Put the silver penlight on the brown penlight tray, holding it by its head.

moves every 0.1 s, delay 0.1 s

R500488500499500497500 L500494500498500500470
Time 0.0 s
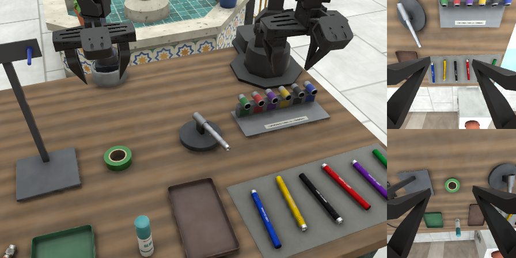C542 R453608405499600501597501523066 L549599400500600501597500522066

L496496501497499500500
L489499502494498499500
L476506503491496497500
L462512505487494496500
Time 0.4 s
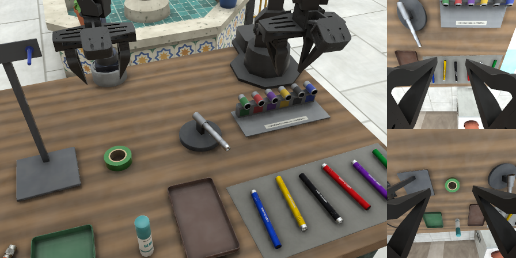C542 R453608405499600501597501523066 L548601400501600500597499524040

L450518506484492495500
L443524507482491494500
L445526506482491494500
L453524505484493495500
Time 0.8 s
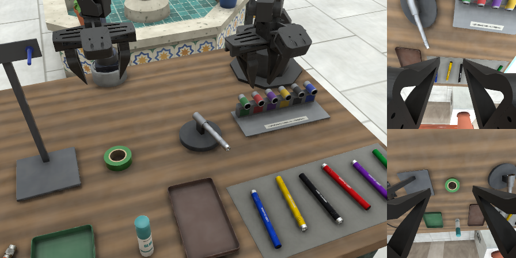C542 R453608405499600501597501523066 L533610401508599488594496535036

L461520503487495496500
L466520502489496496500
L466527499490495496500
L464536497489494495500
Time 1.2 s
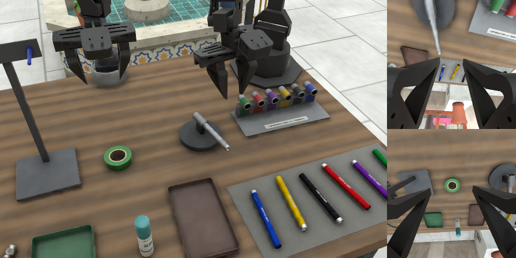C542 R453608405499600501597501523066 L521617403514596476590497543036

L467540493488494494500
L474539490488494494500
L484533488490496495500
L493524488493497497500
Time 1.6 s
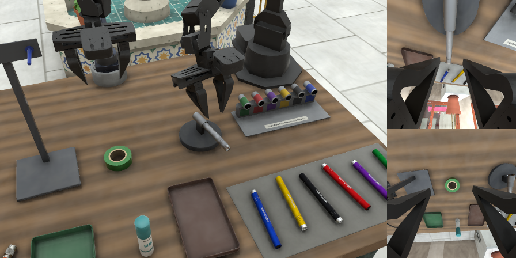C542 R453608405499600501597501523066 L512629401522592466586498551036

L498515490
L500508493
L501503496498500499500
hold
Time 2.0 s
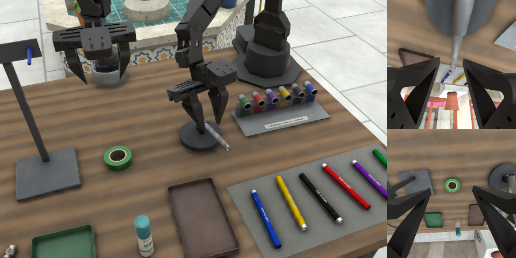C542 R453608405499600500597501523066 L511634398525590463585498553036

hold
L501500498
L504502496
L508506493500501500500
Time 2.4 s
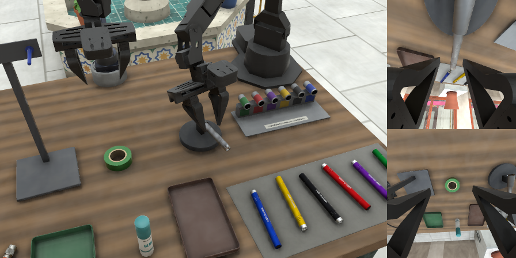C542 R453608405499600500597501523066 L511634398525589463585498553036

L514510488
L517512484500502501500
L516511481
L513508480499502501500
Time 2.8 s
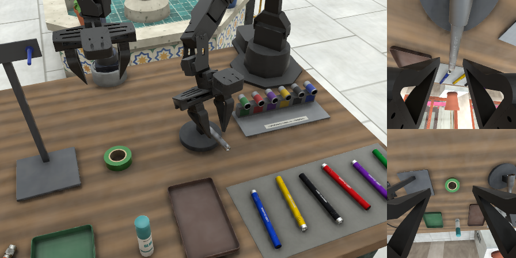C542 R453608405499600500597501523066 L515637395524590463585498552036

L509505482
L505501483498501501500
L502498486
hold
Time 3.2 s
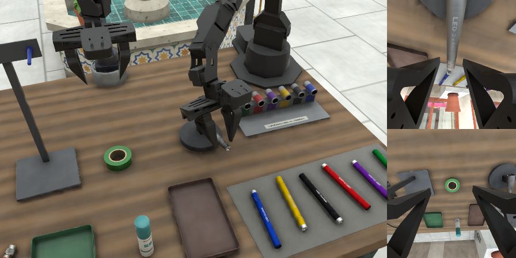C542 R453608405499600500597501523066 L518640391524590463586498551036

hold
hold
L499495493498500501464
L499496492
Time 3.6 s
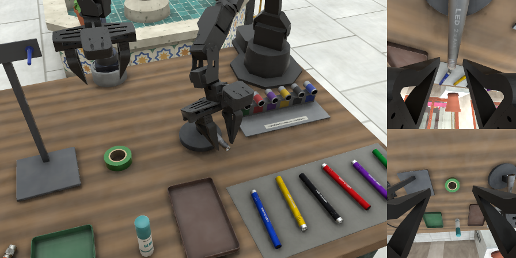C542 R453608405499600500597501523066 L518641390523590463586499551036

hold
hold
hold
L498495494
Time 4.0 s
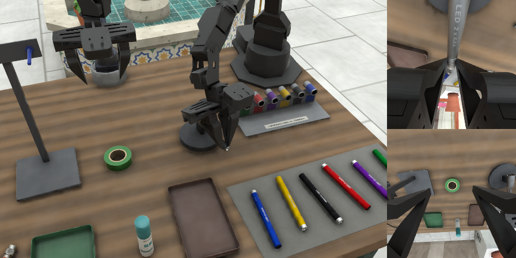C542 R453608405499600500597501523066 L518641389524590463586499551013

hold
L499495493
L501495489
L504494484
L508494479
L511495475
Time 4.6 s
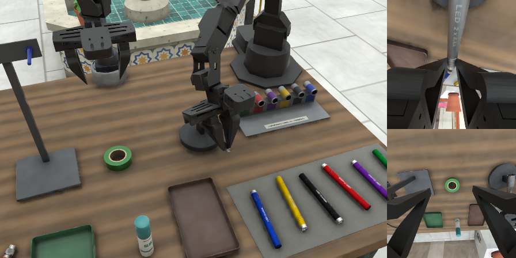C542 R453608405499600500597501523066 L519641387524590463586498551013

L512495473
L513495471
L512494465498501501500
L510494458498502501500
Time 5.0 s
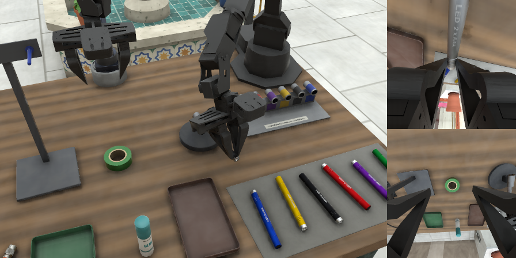C542 R453608405499600500597501523066 L523641381524590463586498551013

L503495448498505500500
L495496440498507500500
L485496435499510500500
L477497433499512500500
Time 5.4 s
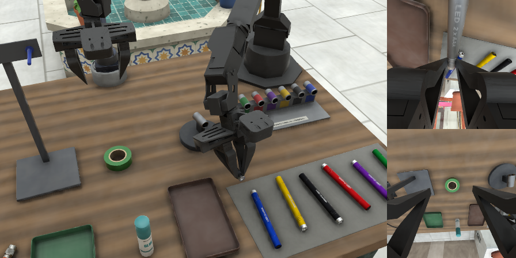C542 R453608405499600500597501523066 L524641366522589461589498545013

L472497436499512501500
L469498440498512501500
L471498447498511501500
L474498455498509501500
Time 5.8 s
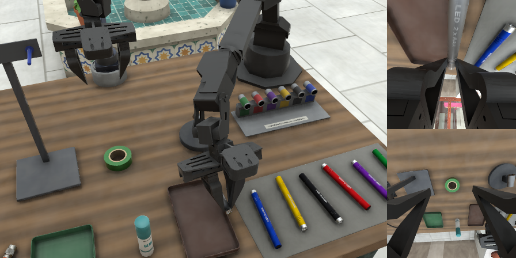C542 R453608405499600500597501523066 L515642348516590459595497532013

L480497466498507501500
L485496475
L491494484498503501500
hold
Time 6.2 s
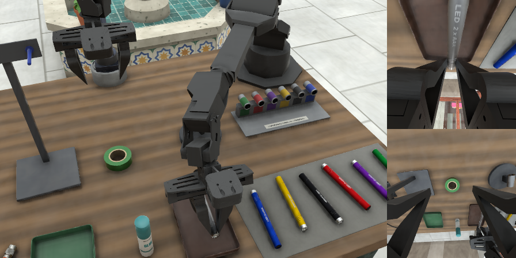C542 R453608405499600500597501523066 L510644338513590458597498526013

hold
hold
L496490498497500501500
L495493499496501501500
L494504501497501501500
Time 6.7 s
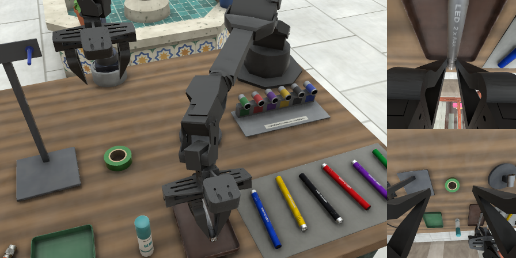C542 R453608405499600500597501523066 L509645337513590458597498524013

L494514503498501500500
L495513502
L496511501
hold
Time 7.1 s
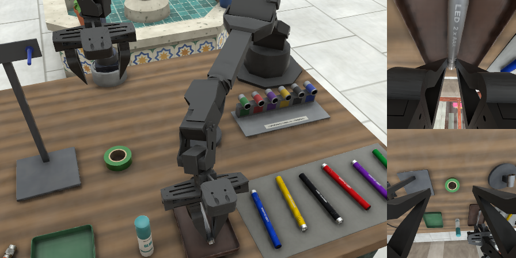C542 R453608405499600500597501523066 L508649338513589457597498524013

hold
L498497499
hold
L498494499499500501520
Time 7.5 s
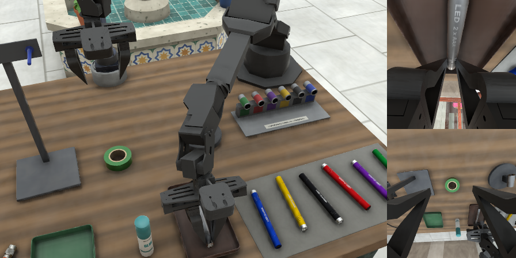C542 R453608405499600500597501523066 L508651338513589457597498524013

L497479496497500501500
L496465494495500502500
L495461493
hold
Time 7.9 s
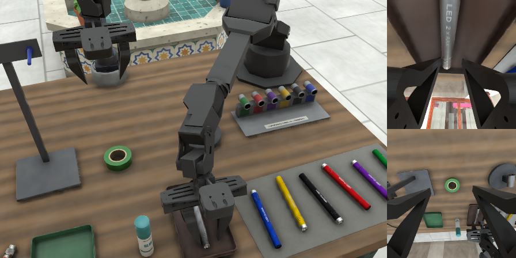C542 R453608405499600500597501523066 L508651338513589457597497524033

hold
L495466494
L496462494
L496455496
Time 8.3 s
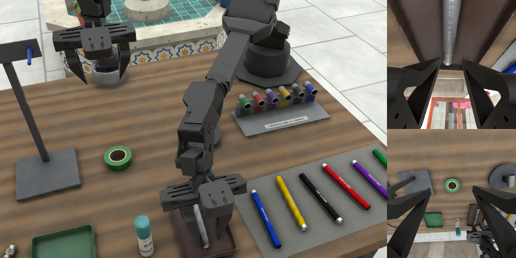C542 R453608405499600500597501523066 L508650338513589457597497524033

L498442504
L501428513495501502500
L504419524
L507419531496501502500
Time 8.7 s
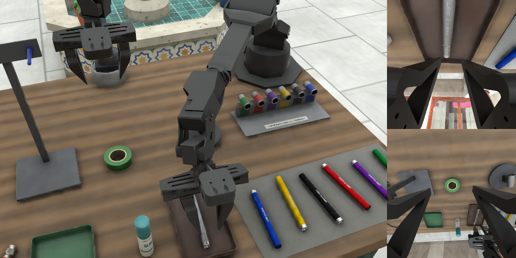C542 R453608405499600500597501523066 L508642340513589457597497524033

L508429530496500502500
L507441525
L504455517
hold
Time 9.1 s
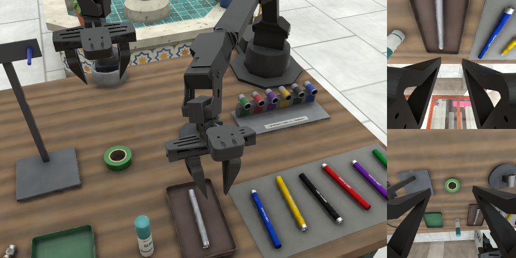C542 R453608405499600500597501523066 L511629349513590458597497524033

hold
hold
L499474501
hold
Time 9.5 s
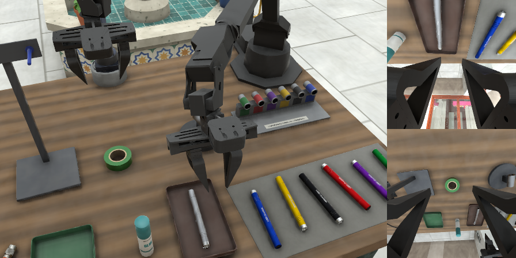C542 R453608405499600500597501523066 L511628350513590458597497524033

hold
hold
hold
hold
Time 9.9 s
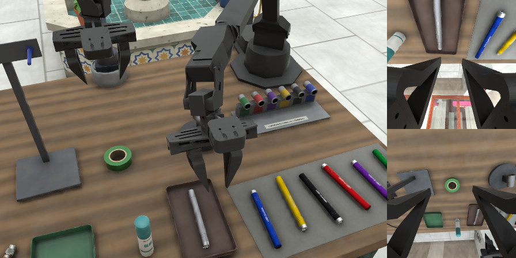C542 R453608405499600500597501523066 L511628350514590458597496524033

hold
hold
hold
hold
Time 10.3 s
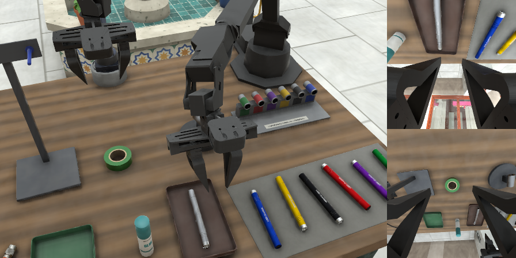C542 R453608405499600500597501523066 L511628350514590458597496524033

done
